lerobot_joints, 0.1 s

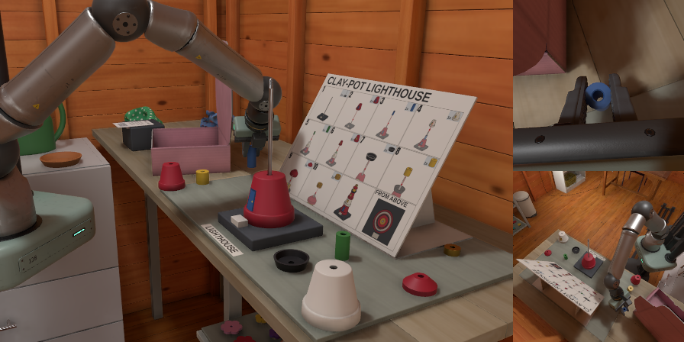R joints -12 43 37 90 20 49 -95, 419 469 67, -34 55 -77, 85 53 0, 22. Torso joints 448. Base. Camera 838 -708 392, -31 91 -29, 95 33 1
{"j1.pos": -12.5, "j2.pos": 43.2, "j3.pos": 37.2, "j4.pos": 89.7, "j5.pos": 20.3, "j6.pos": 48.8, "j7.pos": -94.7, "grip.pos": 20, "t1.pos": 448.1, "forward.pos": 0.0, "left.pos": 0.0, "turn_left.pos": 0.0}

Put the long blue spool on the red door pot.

{"j1.pos": -8.6, "j2.pos": 37.6, "j3.pos": 37.8, "j4.pos": 91.9, "j5.pos": 22.6, "j6.pos": 50.0, "j7.pos": -92.0, "grip.pos": 0, "t1.pos": 448.2, "forward.pos": 0.0, "left.pos": 0.0, "turn_left.pos": 0.0}
